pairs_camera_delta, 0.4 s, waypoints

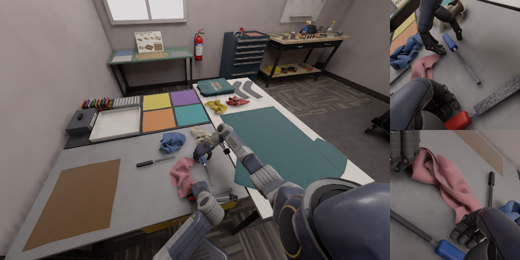R 49 180 812, 0 70 71, -97 18 -19, 44, tips 15 17 124, 21 76 125, 4 76 125, -12 77 122, -28 79 109. L 41 327 667, 0 70 71, 23 69 -69, 43, tips 15 -18 124, 21 -76 126, 4 -76 125, -12 -77 122, -27 -79 109. Base. Head -15 45. Camera 1478, 0 -70 -71

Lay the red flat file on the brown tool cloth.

R: position x=+0 y=-1 z=-1 rotation rx=+0.1 ry=+0.1 rz=+0.0 grip=-8 thumb thumb_x=+0 thumb_y=+6 thumb_z=+0 index index_x=+0 index_y=-6 index_z=+0 middle middle_x=+0 middle_y=-5 middle_z=+0 ring ring_x=+0 ring_y=-6 ring_z=+0 little little_x=+0 little_y=-6 little_z=+0 | L: position x=+1 y=+0 z=-1 rotation rx=+0.0 ry=+0.0 rz=+0.0 grip=-9 thumb thumb_x=+0 thumb_y=-6 thumb_z=+0 index index_x=+0 index_y=+7 index_z=+0 middle middle_x=+0 middle_y=+6 middle_z=+0 ring ring_x=+0 ring_y=+6 ring_z=+0 little little_x=+0 little_y=+6 little_z=+0 | base forward=+0 left=+0 turn_left=+0.0
